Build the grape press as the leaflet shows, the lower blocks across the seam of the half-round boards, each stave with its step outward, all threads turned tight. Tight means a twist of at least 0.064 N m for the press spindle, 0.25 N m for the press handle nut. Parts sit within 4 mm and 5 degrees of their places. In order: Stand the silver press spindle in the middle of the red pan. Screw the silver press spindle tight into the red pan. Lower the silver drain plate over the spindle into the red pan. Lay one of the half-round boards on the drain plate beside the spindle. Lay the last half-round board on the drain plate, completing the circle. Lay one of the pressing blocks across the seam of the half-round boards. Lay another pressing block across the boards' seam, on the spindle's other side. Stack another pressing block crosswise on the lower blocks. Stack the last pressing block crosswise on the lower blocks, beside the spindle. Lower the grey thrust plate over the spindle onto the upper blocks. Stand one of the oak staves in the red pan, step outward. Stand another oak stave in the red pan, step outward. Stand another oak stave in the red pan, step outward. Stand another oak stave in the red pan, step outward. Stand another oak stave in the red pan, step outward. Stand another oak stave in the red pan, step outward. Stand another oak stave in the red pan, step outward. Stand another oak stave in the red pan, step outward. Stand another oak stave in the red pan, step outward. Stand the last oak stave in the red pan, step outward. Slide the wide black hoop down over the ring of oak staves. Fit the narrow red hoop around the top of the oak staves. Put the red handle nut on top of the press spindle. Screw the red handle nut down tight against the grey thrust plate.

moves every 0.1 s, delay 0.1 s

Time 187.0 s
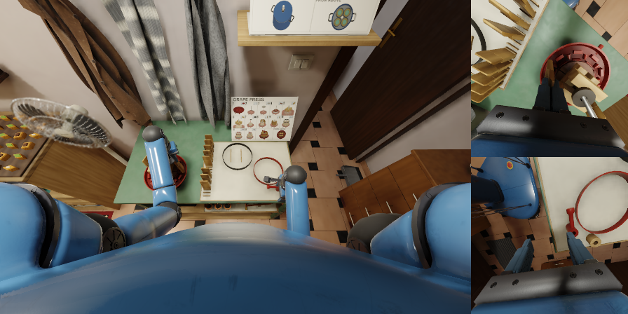C561 R560695305500600500503500600066e559653227 L425688348503600502409504460007e443650274 E500561

L493505505499505502500
hold
hold
hold
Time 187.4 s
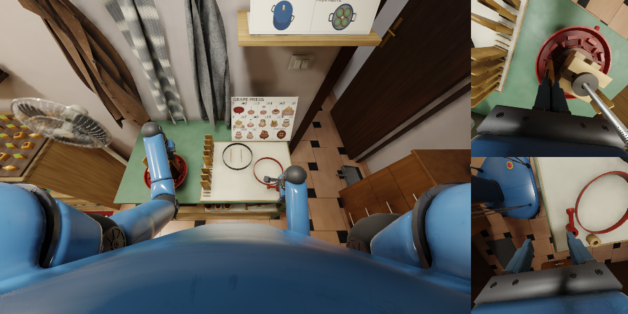C561 R560695305500600500503500600066e559653227 L419691353500600500404500472007e441648278 E500561

hold
L501502501501500500500
L501504501
L501504500
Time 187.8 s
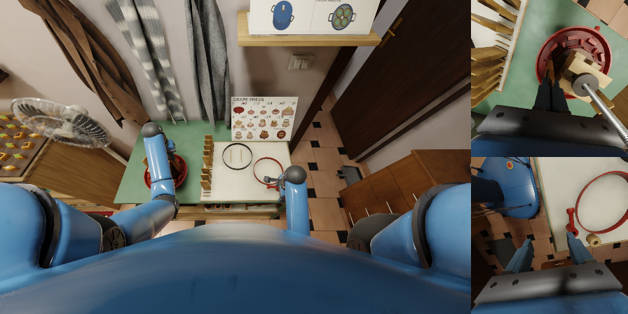C561 R560695305500600500503500600066e559653227 L419691353500600500404500472007e442648278 E500561

L501504500
L500505500
L500505500
L500504500
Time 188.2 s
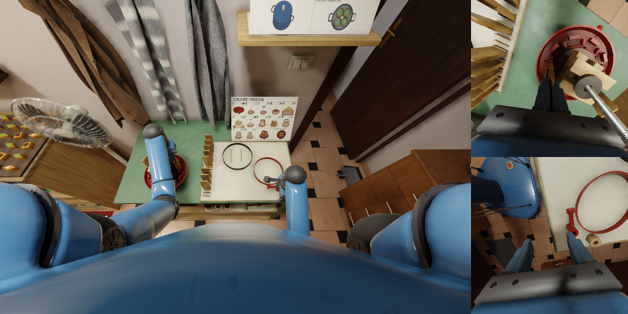C561 R560695305500600500503500600066e559653227 L419693353500600500404500472007e442648277 E500561

L499504500
L499504499
L499504499
L500504500
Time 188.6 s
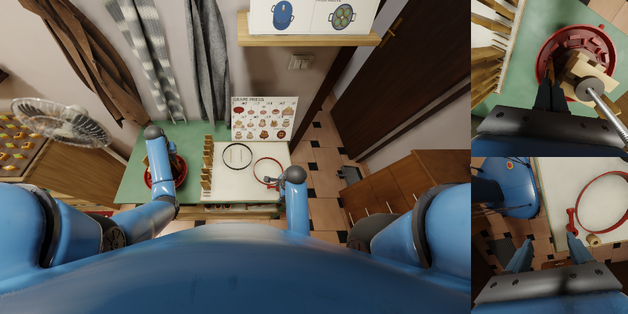C561 R560695305500600500503500600066e559653227 L419695353500600500404500472007e442649277 E500561

L500504500
hold
hold
L500500500
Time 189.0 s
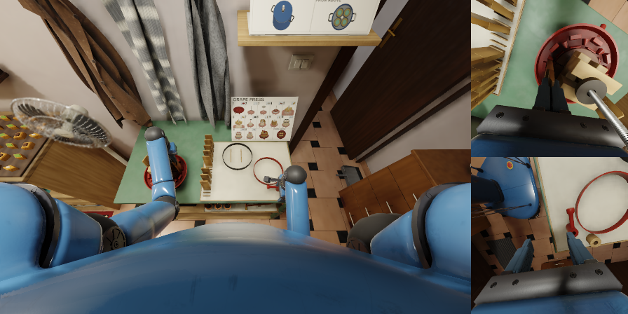C561 R560695305500600500503500600066e559653227 L419697353500600500404500472007e442649277 E500561

hold
L500500500500499500511
hold
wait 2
L500498500
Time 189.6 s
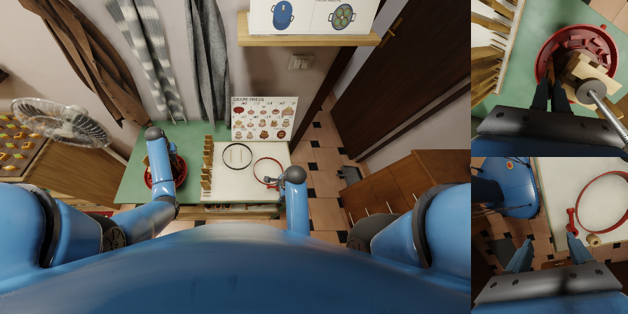C561 R560695305500600500503500600066e559653227 L419697353500600500404500471018e442649277 E500561

L500489500
L501480499500502500500
L510480493500513500500
L521484486500526500503
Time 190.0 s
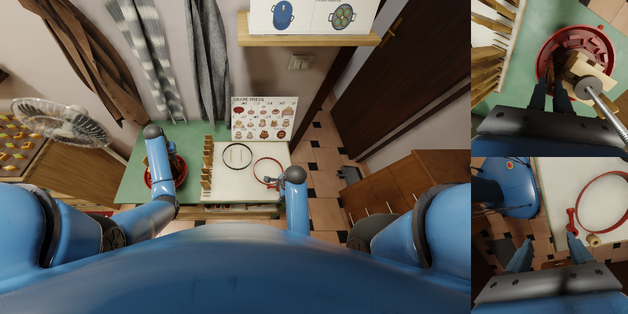C561 R560695305500600500503500600066e559653227 L419693353500600500404500472018e442648277 E500561

L531492479500537501500
L538498474500545501500
L541502472500549501500
L541504473500550501500
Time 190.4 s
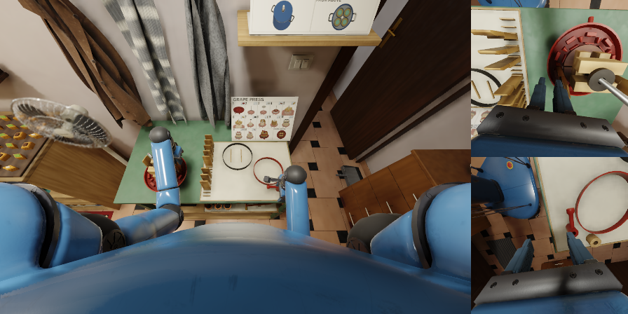C561 R560695305500600500503500600066e559653227 L429689346499600501401499516018e447652268 E500561

L541505473499550501500
L541505473498550501500
L539506474498548500500
L536508476499544499500
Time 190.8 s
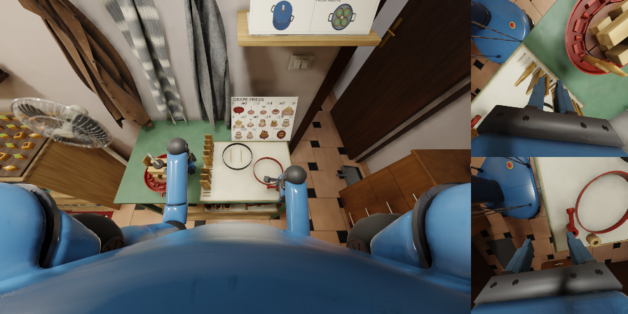C561 R560695305500600500503500600066e559653227 L450690332498600501448498586021e451654255 E500561

L527510483499533498500
L517510490499520498500
L508506495499510499500
hold
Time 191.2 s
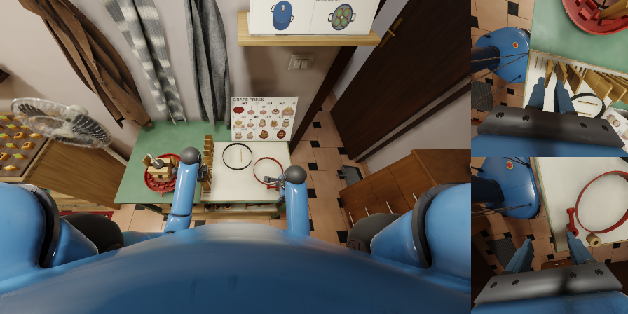C561 R560695306500600500503500600066e559653227 L462694325499600500497500600021e452655248 E500561

hold
L500500500
L501502500
L501511500501499499500
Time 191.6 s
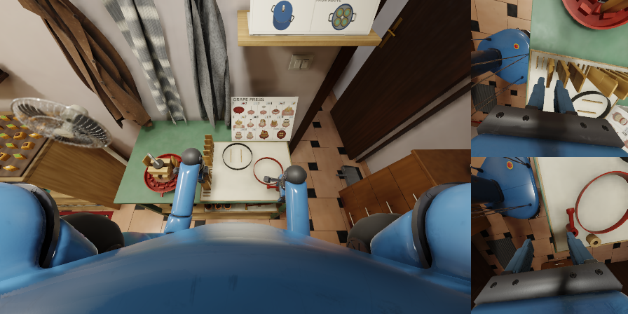C561 R560695305500600500503500600066e559653227 L463695324500600500500500600021e452655247 E500561

L501520500
L501523499
L501520500
L500512500
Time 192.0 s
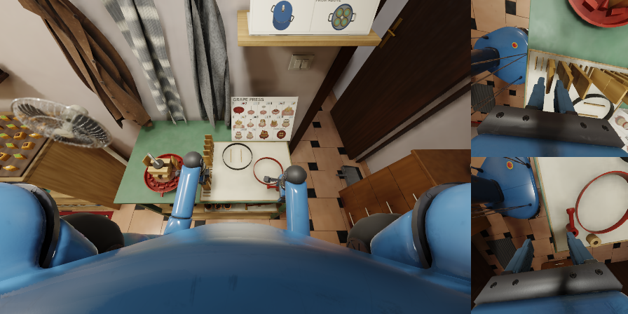C561 R560695305500600500503500600066e559653227 L463702324500600500499500600021e451655245 E500561

hold
hold
L500499500500499500478
hold
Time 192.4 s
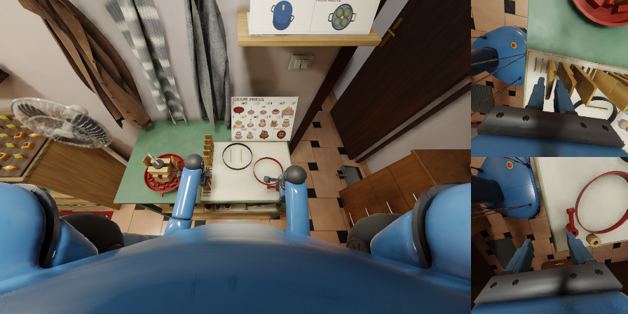C561 R560695305500600500503500600066e559653227 L463705324501600501499499600021e451655245 E500561

hold
hold
hold
hold
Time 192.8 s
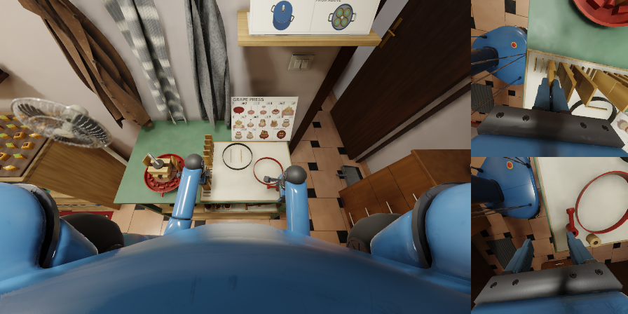C561 R560695305500600500503500600066e559653227 L463705324501600500498500600008e451655245 E500561

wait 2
L500489500
L496479500500502500500
L480477500498508501500
L463479503497514502500
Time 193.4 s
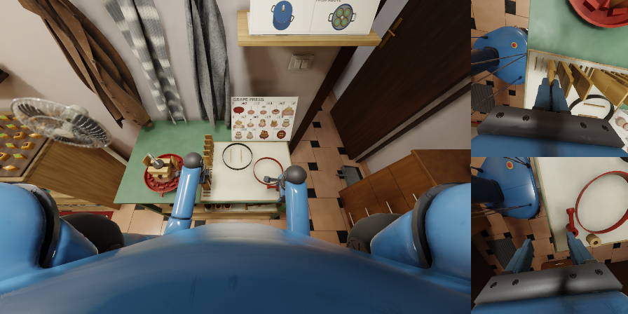C561 R560695305500600500503500600066e559653227 L463702324501600501499499600007e451655245 E500561

L456479515500517501500
L457480528503518499500
L463483540505516497500
L470487549507513496500
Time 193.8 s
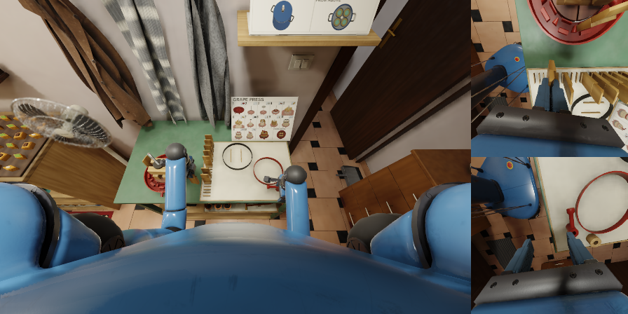C561 R560695306500600500503500600066e559653227 L445692331501600501524499597007e451654253 E500561

L472491552509511497500
L470494551508510498500
L466498545505511500500
L462501537501512502500
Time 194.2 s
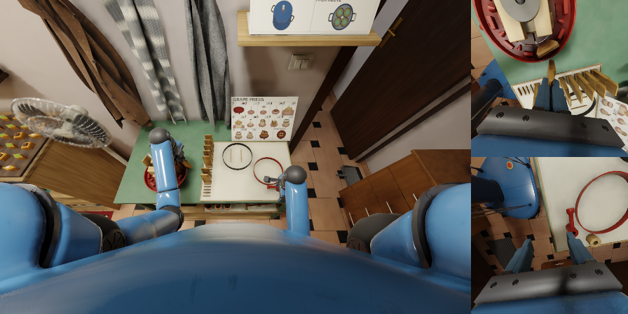C561 R560695305500600500503500600066e559653227 L432687352507599511540487591007e445651271 E500561

L463504523497511504500
L467505510494510506500
L475506503494509505500
L483506499494506504500
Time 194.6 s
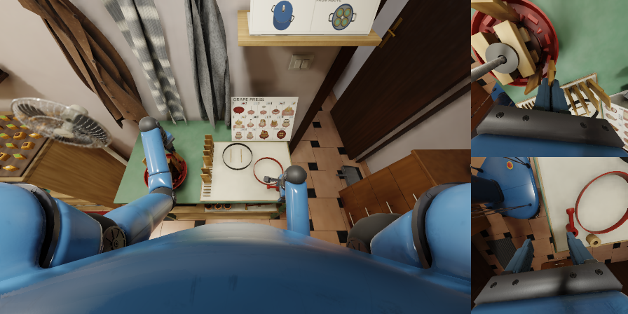C561 R560695305500600500503500600066e559653227 L416689363504600506556493583007e439645285 E500561

L491504498497503503500
L498501499499501501500
hold
hold
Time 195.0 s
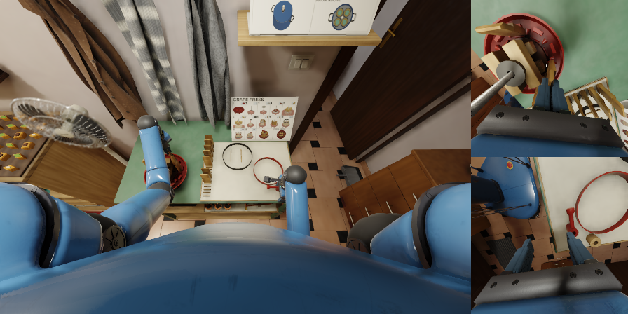C561 R560695305500600500503500600066e559653227 L411691363500600500561500579007e437643288 E500561

L500500500
L501502500501500500500
L502503499
L502504499
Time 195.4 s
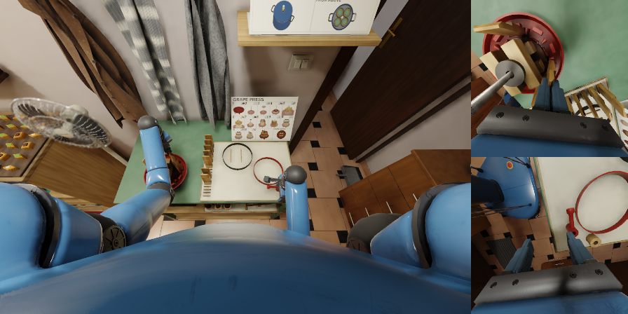C561 R560695305500600500503500600066e559653227 L412692363500600501561499579007e437643288 E500561

L501504500
L500504500
L499504500
L499505500
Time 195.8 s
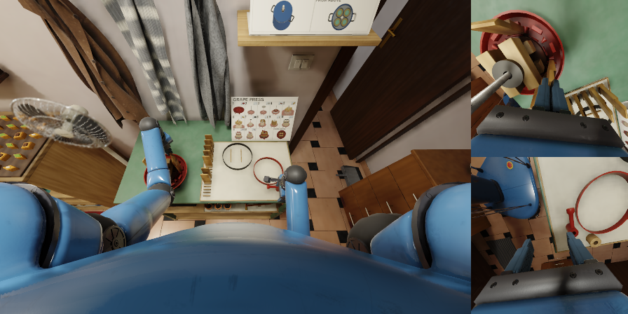C561 R560695305500600500503500600066e559653227 L412693363500600501561499579007e437643287 E500561

L500505500
L500504499
L499504499
L499504500
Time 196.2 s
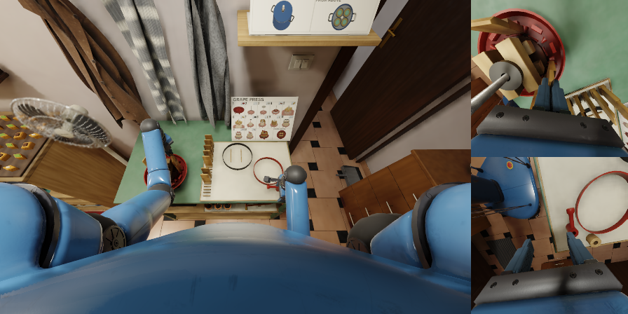C561 R560695305500600500503500600066e559653227 L412696363500600501561499579007e437644287 E500561

L499504500
hold
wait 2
L500500499500500500511
hold
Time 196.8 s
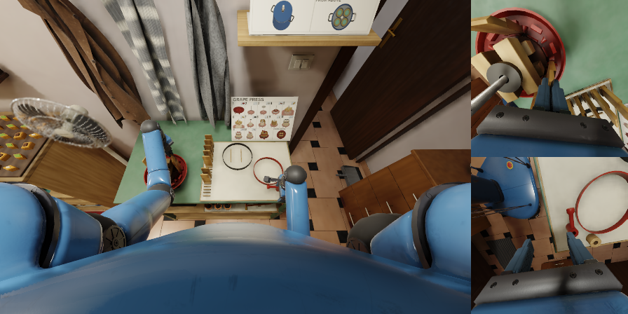C561 R560695305500600500503500600066e559653227 L412697363501600501561499579007e437644287 E500561

hold
hold
hold
L500500500
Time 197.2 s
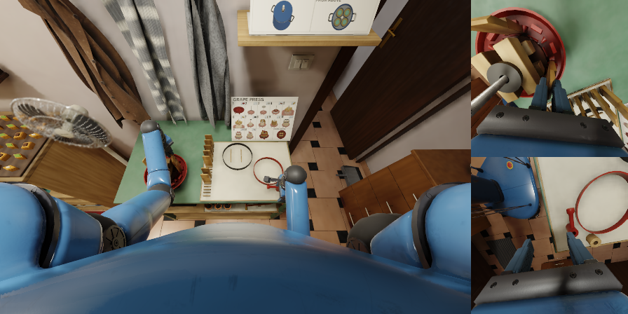C561 R560695305500600500503500600066e559653227 L412697363501600501561499579018e437644287 E500561

L500494500
L500484500
L505479498500498500500
L515480493500495500500
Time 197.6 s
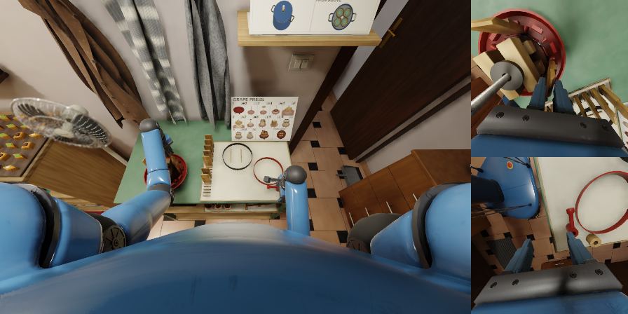C561 R560695305500600500503500600066e559653227 L412694363501600501561499579018e437644287 E500561

L527486486500491500503
L537492480499487500500
L544498476499484500500
L549504472499482500500
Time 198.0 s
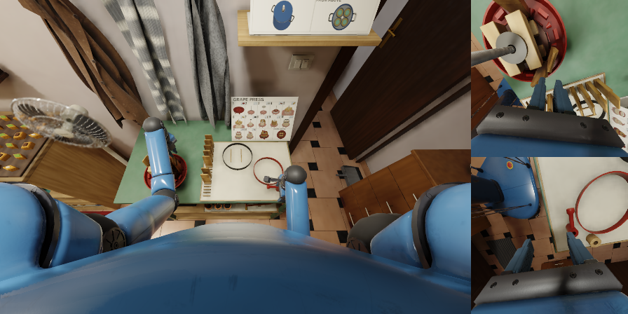C561 R560695305500600500503500600066e559653227 L423688357500600501550499587021e442647281 E500561

L550508470499481500500
L550509470500481500500
L549509471500481499500
L547509472499482499500
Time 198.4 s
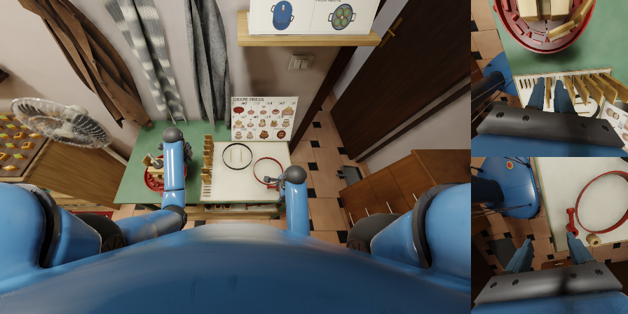C561 R560695305500600500503500600066e559653227 L442690346499600500527500596021e450652267 E500561

L539509477499486499500
L527509484500490500500
L514507491500494500500
L505503497
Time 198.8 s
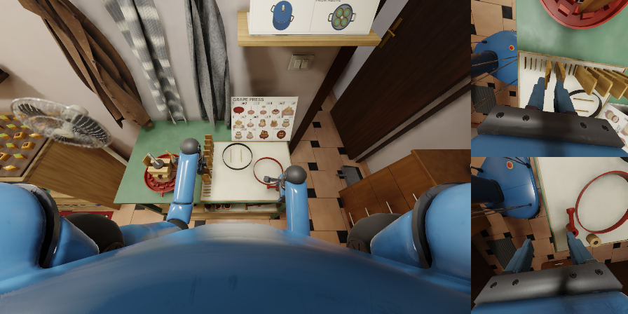C561 R560695306500600500503500600066e559653227 L461694334499600500502500600021e453654257 E500561

hold
hold
hold
L501510500500500499500
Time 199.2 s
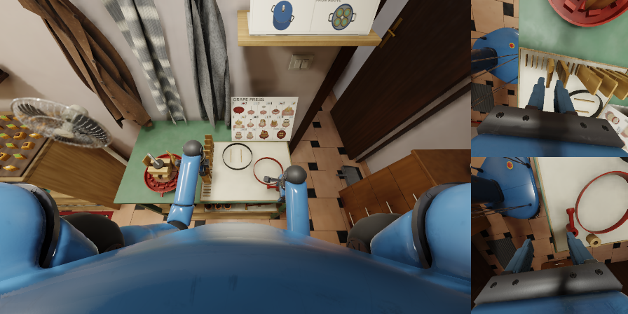C561 R560695305500600500503500600066e559653227 L463695334500600500500500600021e453654256 E500561

L502521500
L501524499
L501520499
L500512500
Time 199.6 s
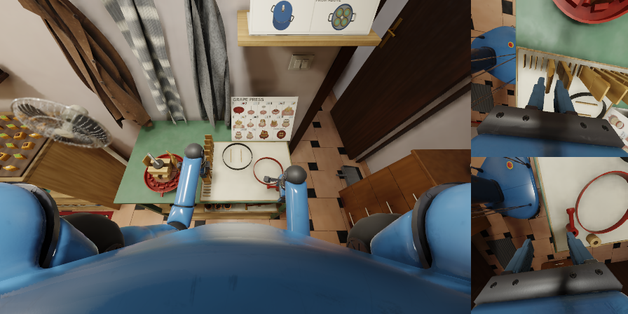C561 R560695305500600500503500600066e559653227 L463702334500600500500500600021e453654255 E500561

hold
hold
L500499499501499500478
L500500499
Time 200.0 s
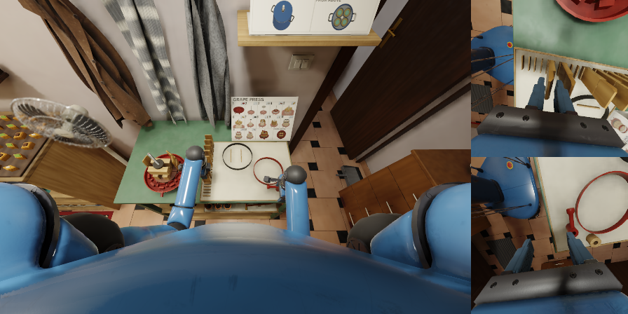C561 R560695305500600500503500600066e559653227 L463705334500600500500500600021e453654255 E500561

L500500500500500500500
hold
hold
hold
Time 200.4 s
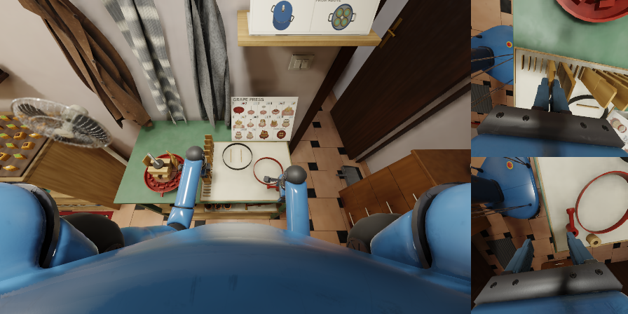C561 R560695305500600500503500600066e559653227 L463705334500600501499499600008e453654254 E500561

hold
hold
L500490500
L497479500
L482474500499500502500
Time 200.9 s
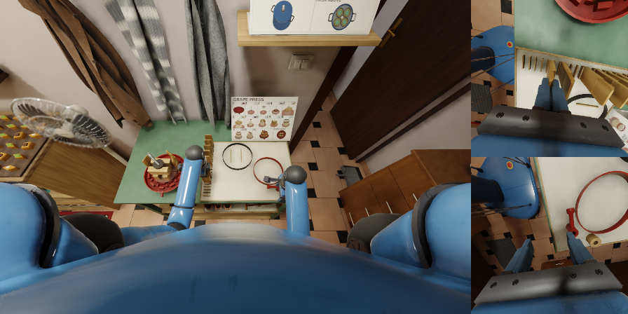C561 R560695305500600500503500600066e559653227 L463704333500600500499500600007e453654254 E500561

L465474501499499503500
L455475509501496502500
L453476519503494500500
L458477530504493497500
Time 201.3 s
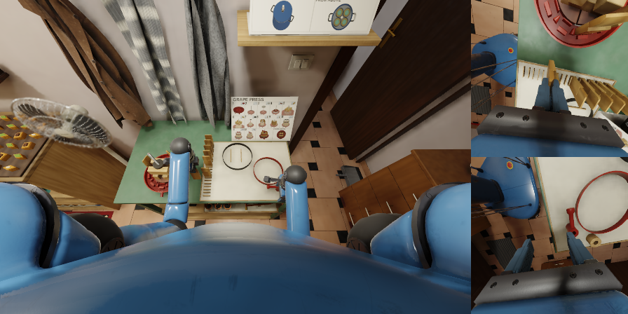C561 R560695306500600500503500600066e559653227 L447691336498600501495499600007e451654258 E500561

L464477539507492495500
L467477544509491495500
L468478546510491495500
L466481545511492496500
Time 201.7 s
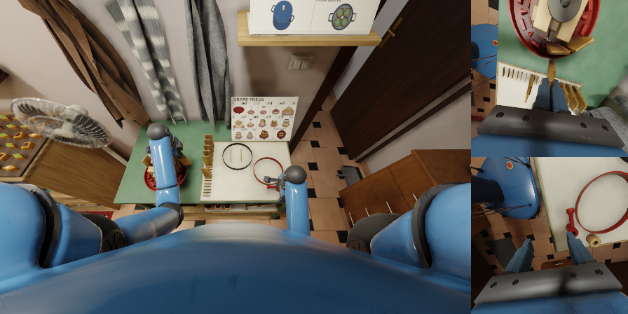C561 R560695305500600500503500600066e559653227 L431681354505599512482489598007e446651271 E500561

L461486542511491497500
L454494531506489498500
L448503519499487499500
L446513504492485500500
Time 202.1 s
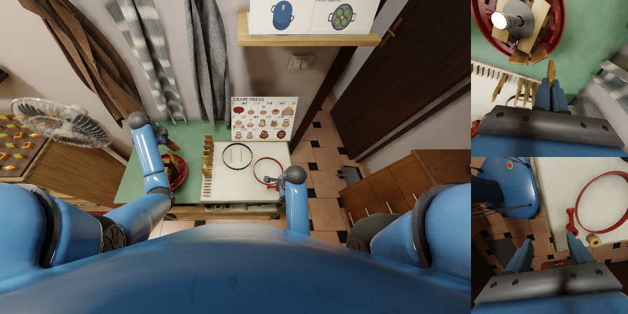C561 R560695305500600500503500600066e559653227 L413677370507597523467480592007e437645284 E500561

L448520492487484501500
L457522486487486502500
L467522485488489503500
L479519488491493503500
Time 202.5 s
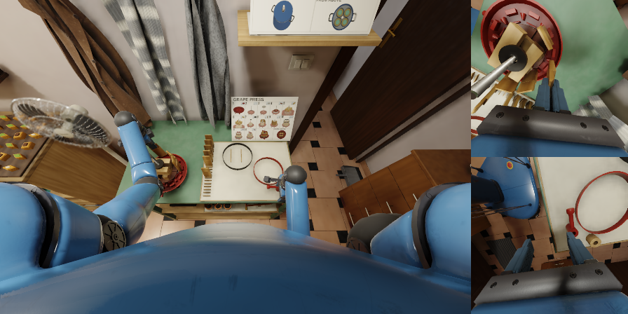C561 R560695305500600500503500600066e559653227 L392685366502600507448495585007e428638292 E500561

L489515493495496502500
L496509496
hold
hold
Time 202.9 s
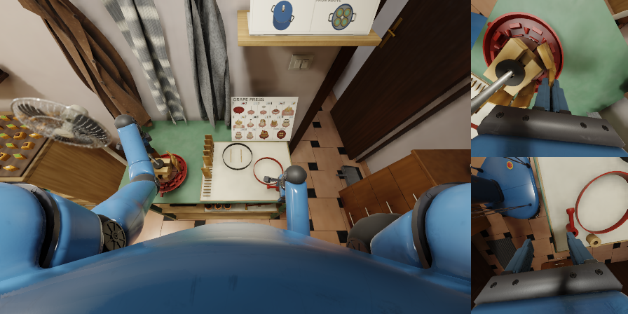C561 R560695305500600500503500600066e559653227 L387691364500600500443500582007e425636294 E500561

hold
L500501500
L501503500
L502503500
L501504499
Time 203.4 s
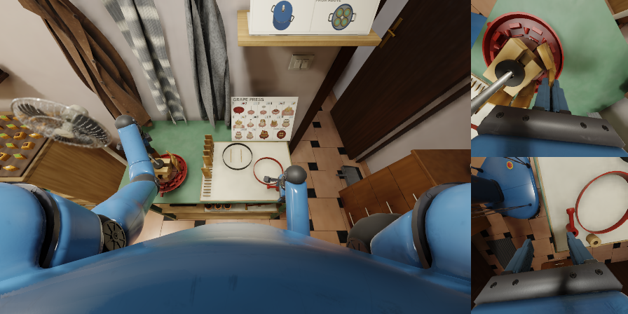C561 R560695305500600500503500600066e559653227 L387692364500600500444500583007e425637294 E500561

L500505499
L500505500
L500504500
L500504499
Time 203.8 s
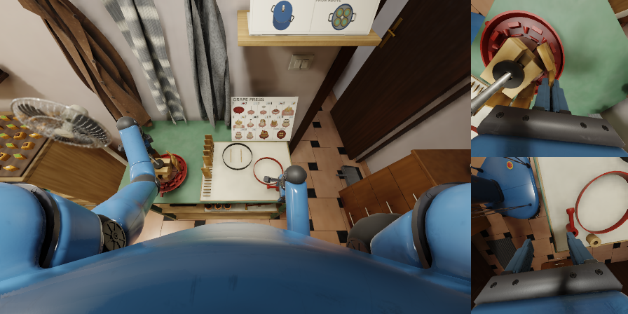C561 R560695305500600500503500600066e559653227 L388694364500600500444500583007e426637293 E500561

L501504499
L501504499
L501504499
L501504499
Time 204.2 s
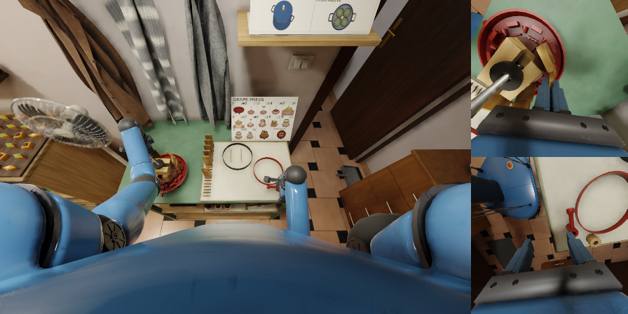C561 R560695305500600500503500600066e559653227 L388696364500600501444499583007e426637293 E500561

L500503499
L500502499
hold
hold
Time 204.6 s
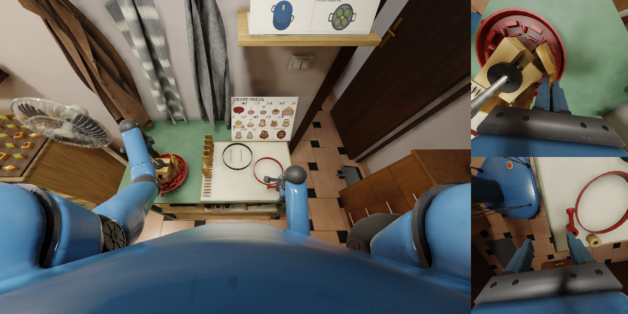C561 R560695305500600500503500600066e559653227 L388697364500600501444499583007e426637293 E500561

L501500499499500500511
hold
hold
L500500499
hold
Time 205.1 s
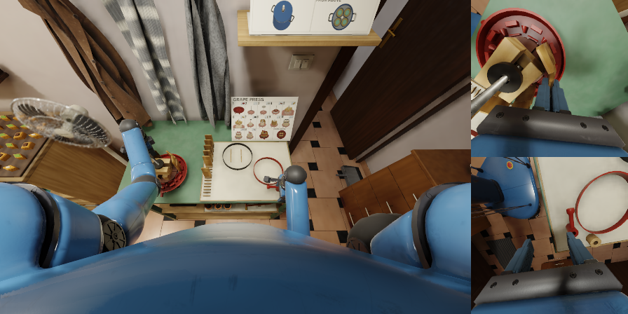C561 R560695305500600500503500600066e559653227 L388697364499600501444499583007e426637293 E500561

hold
L500493501
L500483500
L507477499500501500500
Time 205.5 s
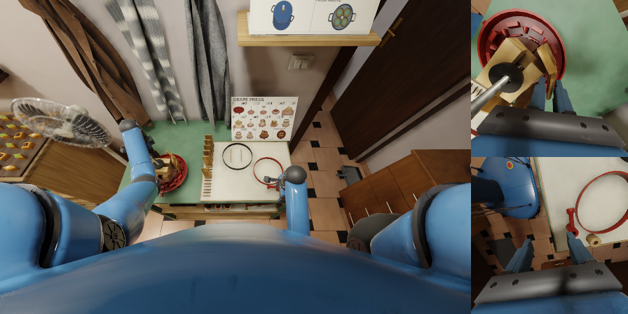C561 R560695305500600500503500600066e559653227 L388696364500600500444500583018e426637293 E500561

L521479496499504500500
L536483493498508500508
L548489490498510500500
L555494487498512500500
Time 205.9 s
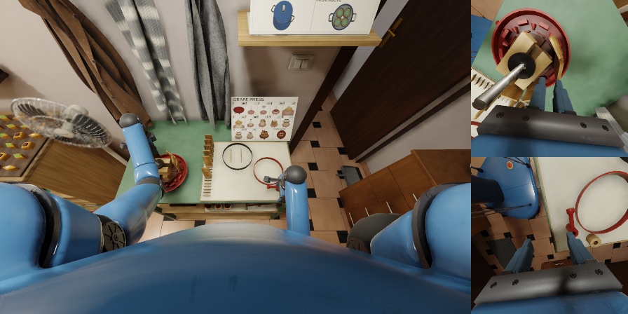C561 R560695305500600500503500600066e559653227 L394688362500600499447500585018e431640291 E500561

L558499484499513500500
L559503482500514499500
L560506481501514499500
L559509482501514499500
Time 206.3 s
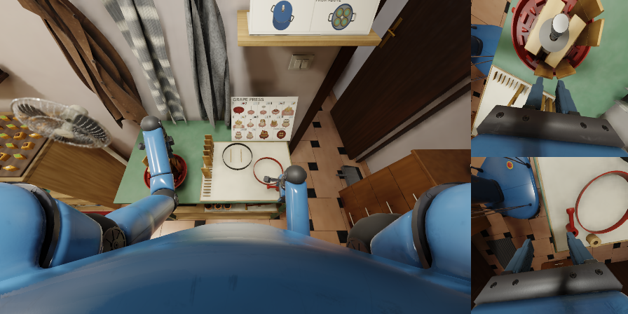C561 R560695305500600500503500600066e559653227 L422686355499600498467501594026e442647281 E500561

L559511482500514499500
L558511483500514499500
L555511484500513499500
L545511486500511499500
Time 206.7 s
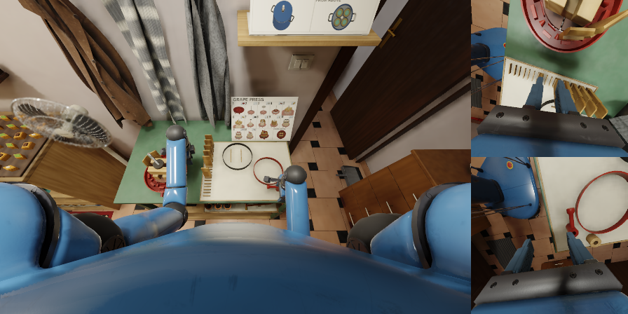C561 R560695306500600500503500600066e559653227 L444690348499600499485501599026e451651270 E500561

L531510490501507499500
L518507495501504499500
L507503498500502499500
hold
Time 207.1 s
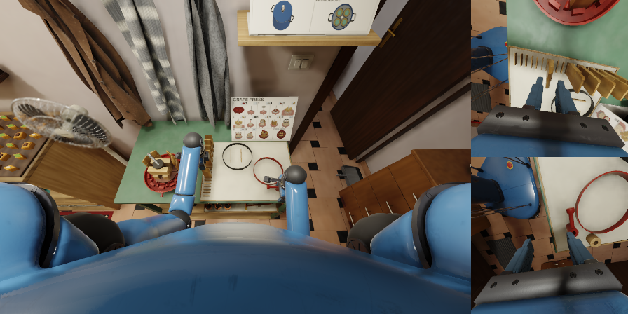C561 R560695306500600500503500600066e559653227 L462694343500600501499499600026e453653265 E500561

hold
L501511500
L502522500500499499500
L502524500
